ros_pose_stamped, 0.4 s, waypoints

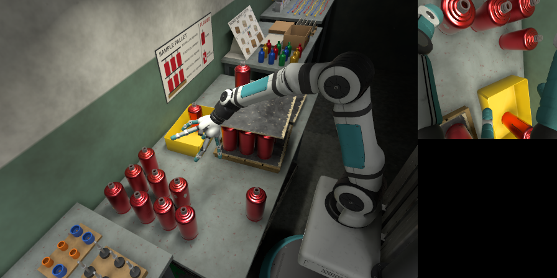R 659 -37 301, 52 35 -78, 55 -83 0, 155, tips 0 -86 147, 113 -37 129, 50 69 147, -50 69 147, -112 -37 129. Base. Camera 209 583 1040, 38 -62 -69, -89 -46 -8
pose: {position: {x: 0.6591, y: -0.0371, z: 0.3014}, orientation: {x: -0.903, y: -0.271, z: -0.318, w: 0.096}}
gripper: {position: 0.1551}
thumb: {thumb_x: 0.0000, thumb_y: -0.0857, thumb_z: 0.1469}
index: {index_x: 0.1128, index_y: -0.0366, index_z: 0.1292}
middle: {middle_x: 0.0502, middle_y: 0.0690, middle_z: 0.1465}
ring: {ring_x: -0.0502, ring_y: 0.0694, ring_z: 0.1466}
little: {little_x: -0.1124, little_y: -0.0365, little_z: 0.1291}
base: {forward: 0.0000, left: 0.0000, turn_left: 0.000}

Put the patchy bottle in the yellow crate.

pose: {position: {x: 0.6888, y: 0.0796, z: 0.2610}, orientation: {x: -0.890, y: -0.317, z: -0.308, w: 0.110}}
gripper: {position: 0.1556}
thumb: {thumb_x: 0.0000, thumb_y: -0.0860, thumb_z: 0.1464}
index: {index_x: 0.1129, index_y: -0.0367, index_z: 0.1295}
middle: {middle_x: 0.0502, middle_y: 0.0691, middle_z: 0.1465}
ring: {ring_x: -0.0503, ring_y: 0.0693, ring_z: 0.1467}
little: {little_x: -0.1125, little_y: -0.0366, little_z: 0.1290}
base: {forward: -0.0002, left: -0.0002, turn_left: 0.000}
